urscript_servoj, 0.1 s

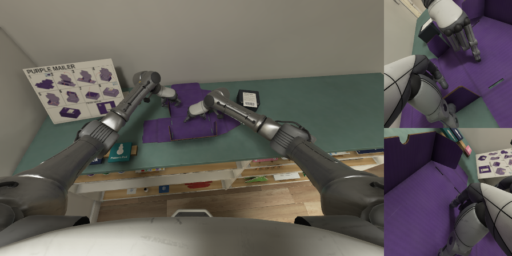R joints 45 24 -52 78 73 -56 -58, 658 -15 14, 21 5 -98, -13 99 2, 72, tips 9 -10 133, 16 108 135, 7 47 80, -11 43 72. L joints 45 20 -28 65 66 -70 -60, 735 122 51, 12 0 -99, -14 99 -2, 20, tips 15 -25 122, 17 -75 124, 7 -47 80, -11 -43 72. Torso joints 866. Base. Head 0 55. Camera 125 0 703, 57 0 -82, 0 -100 0
servoj([0.7797, 0.4151, -0.9093, 1.3620, 1.2745, -0.9714, -1.0182]) # right
rq_move(79) # right
set_thumb([0.009, -0.010, 0.133]) # right
set_index([0.016, 0.108, 0.135]) # right
set_middle([0.007, 0.047, 0.080]) # right
set_ring([-0.011, 0.043, 0.072]) # right
servoj([0.7844, 0.3505, -0.4825, 1.1291, 1.1521, -1.2243, -1.0520]) # left
rq_move(206) # left
set_thumb([0.015, -0.025, 0.122]) # left
set_index([0.017, -0.075, 0.124]) # left
set_middle([0.007, -0.047, 0.080]) # left
set_ring([-0.011, -0.043, 0.072]) # left
set_torso([0.866])
set_base([0.000, 0.000, 0.0000])
set_head([0.0005, 0.9629])

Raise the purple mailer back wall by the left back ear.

servoj([0.7789, 0.4056, -0.9127, 1.3309, 1.2877, -0.9695, -1.0441]) # right
rq_move(116) # right
set_thumb([0.010, -0.001, 0.135]) # right
set_index([0.018, 0.099, 0.137]) # right
set_middle([0.007, 0.047, 0.081]) # right
servoj([0.7971, 0.3498, -0.4752, 1.0934, 1.1757, -1.2292, -1.0804]) # left
rq_move(220) # left
set_thumb([0.016, -0.029, 0.122]) # left
set_index([0.018, -0.070, 0.124]) # left
set_middle([0.007, -0.047, 0.081]) # left
set_base([0.000, 0.000, 0.0002])
